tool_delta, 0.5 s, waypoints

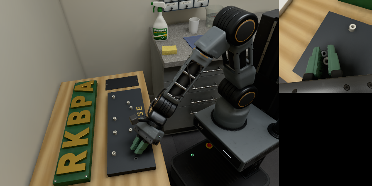R -63 613 397, -60 60 -54, -67 -1 74, 12. Base. Camera 1523, -6 65 75, 100 9 0

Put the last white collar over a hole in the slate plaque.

R506494512500500500488 B500500500
